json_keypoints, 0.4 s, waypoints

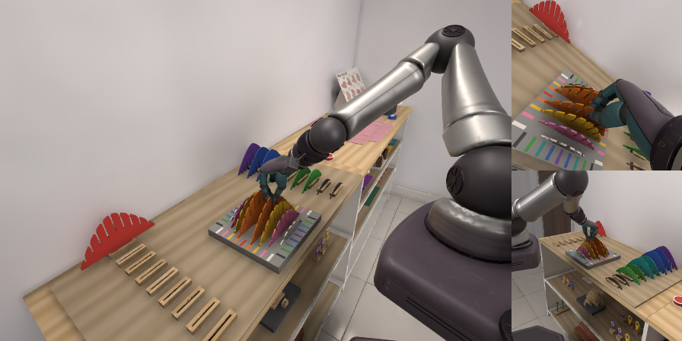R 454 130 131, 9 4 -100, 95 30 10, 0, tips 14 39 125, 24 54 126, 6 53 126, -10 43 56, -22 42 50. Base. Camera 14 503 524, 71 -52 -48, -61 -79 -5
{"arm": {"points": [443.2, 125.1, 250.1, 444.6, 127.1, 129.7, 463.6, 133.0, 131.7], "thumb": [14.4, 39.1, 124.6], "index": [23.7, 54.1, 125.7], "middle": [5.9, 53.4, 125.8], "ring": [-10.0, 43.3, 55.6], "little": [-21.7, 41.5, 50.5]}, "base": [0.0, 0.0, 0.000]}

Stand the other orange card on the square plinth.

{"arm": {"points": [448.9, 135.8, 278.4, 443.2, 135.3, 157.3, 476.1, 145.7, 160.7], "thumb": [14.4, 32.2, 124.0], "index": [23.7, 61.5, 125.1], "middle": [5.8, 61.4, 125.2], "ring": [-9.9, 41.7, 59.7], "little": [-21.7, 39.9, 55.1]}, "base": [0.3, -0.4, 0.000]}
